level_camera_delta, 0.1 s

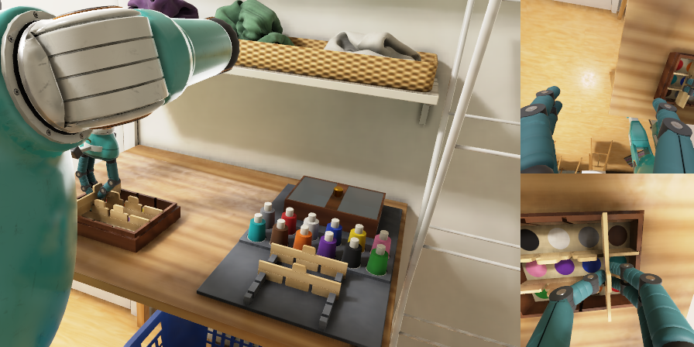R -334 434 878, -9 100 0, -93 -9 35, 0, tips 0 -9 145, 12 7 147, -12 7 146. L -580 289 956, 0 100 0, 96 0 -27, 126, tips 0 75 145, 12 -74 147, -12 -74 147. Base. Camera 498, 3 38 92, 100 -8 0

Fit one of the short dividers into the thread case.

R500506500501500501500t500524486i500480490m500482491 L500500500
